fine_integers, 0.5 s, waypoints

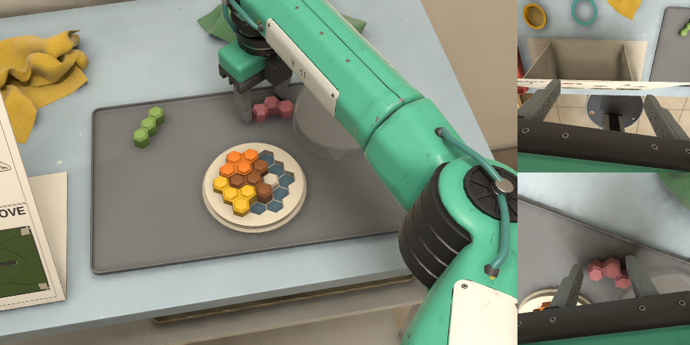R 774 -202 28, 0 1 -100, 62 -79 0, 57. L 619 219 333, 0 0 -100, 0 -100 0, 110. Camera 202 -207 701, 55 2 -83, -1 -100 -3
77404,-20186,2775,-29645,-10212,-59,5679,61863,21884,33262,-31406,3,32,11000

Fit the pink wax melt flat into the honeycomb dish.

77342,-20180,2872,-29643,-10213,-61,3379,61858,21877,33267,-31405,2,15,11000
